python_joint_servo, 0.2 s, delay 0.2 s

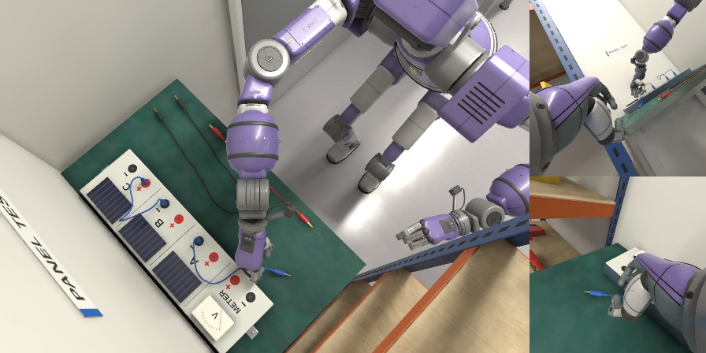R joints 128 7 -106 55 100 -37 28, 691 93 51, -8 28 -96, 91 41 4, 10, tips 18 29 106, 18 65 108, 7 44 74, -10 40 66. L joints -20 45 29 131 -6 16 55, 406 280 42, 74 -34 -58, -52 25 -82, 11, tips 18 -29 106, 18 -66 107, 6 -43 74, -10 -40 66. Torso joints 300. Base. Camera 755 173 1123, -20 -22 -96, -72 69 -1
right.servo_j([2.229, 0.122, -1.846, 0.954, 1.742, -0.647, 0.489])
right.gripper.move(0.010)
right.move_thumb(0.018, 0.029, 0.106)
right.move_index(0.018, 0.065, 0.108)
right.move_middle(0.007, 0.044, 0.074)
right.move_ring(-0.010, 0.040, 0.066)
left.servo_j([-0.350, 0.790, 0.501, 2.283, -0.105, 0.273, 0.953])
left.gripper.move(0.011)
left.move_thumb(0.018, -0.029, 0.106)
left.move_index(0.018, -0.066, 0.107)
left.move_middle(0.006, -0.043, 0.074)
left.move_ring(-0.010, -0.040, 0.066)
torso.move(0.300)
base.move(0.000, 0.000, 0.000)

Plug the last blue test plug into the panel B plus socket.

right.servo_j([2.180, 0.108, -1.816, 0.899, 1.777, -0.658, 0.486])
right.gripper.move(0.011)
left.move_thumb(0.018, -0.028, 0.106)
left.move_ring(-0.010, -0.040, 0.067)
